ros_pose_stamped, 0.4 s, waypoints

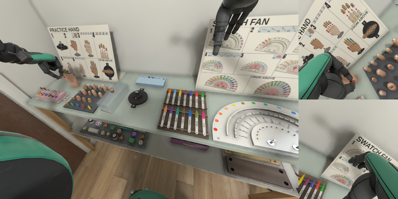R 602 4 257, 0 0 -100, 100 0 0, 96, tips 15 -12 123, 21 106 124, 4 106 125, -13 107 122, -28 104 102. L 408 639 149, 7 18 -98, -99 -8 -9, 0, tips 15 -36 124, 16 -56 125, 7 -44 70, -10 -41 62, -21 -40 56. Camera 182 37 403, 61 35 -71, 40 -91 -10
right_pose: {position: {x: 0.6017, y: 0.0040, z: 0.2567}, orientation: {x: -0.707, y: -0.707, z: 0.000, w: 0.001}}
right_gripper: {position: 0.0960}
right_thumb: {thumb_x: 0.0150, thumb_y: -0.0120, thumb_z: 0.1231}
right_index: {index_x: 0.0211, index_y: 0.1056, index_z: 0.1242}
right_middle: {middle_x: 0.0040, middle_y: 0.1063, middle_z: 0.1253}
right_ring: {ring_x: -0.0125, ring_y: 0.1067, ring_z: 0.1216}
right_little: {little_x: -0.0281, little_y: 0.1043, little_z: 0.1022}
left_pose: {position: {x: 0.4082, y: 0.6392, z: 0.1494}, orientation: {x: -0.734, y: 0.672, z: 0.034, w: 0.092}}
left_gripper: {position: 0.0000}
left_thumb: {thumb_x: 0.0150, thumb_y: -0.0364, thumb_z: 0.1242}
left_index: {index_x: 0.0162, index_y: -0.0562, index_z: 0.1253}
left_middle: {middle_x: 0.0067, middle_y: -0.0442, middle_z: 0.0697}
left_ring: {ring_x: -0.0095, ring_y: -0.0412, ring_z: 0.0617}
left_little: {little_x: -0.0214, little_y: -0.0399, little_z: 0.0561}

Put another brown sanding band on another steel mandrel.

right_pose: {position: {x: 0.6018, y: 0.0039, z: 0.2567}, orientation: {x: -0.708, y: -0.707, z: 0.000, w: 0.000}}
left_pose: {position: {x: 0.3778, y: 0.7828, z: 0.1311}, orientation: {x: -0.850, y: 0.519, z: 0.052, w: 0.080}}
left_thumb: {thumb_x: 0.0158, thumb_y: -0.0398, thumb_z: 0.1234}
left_index: {index_x: 0.0170, index_y: -0.0529, index_z: 0.1245}
left_middle: {middle_x: 0.0067, middle_y: -0.0441, middle_z: 0.0701}
left_ring: {ring_x: -0.0096, ring_y: -0.0408, ring_z: 0.0620}
left_little: {little_x: -0.0212, little_y: -0.0399, little_z: 0.0565}
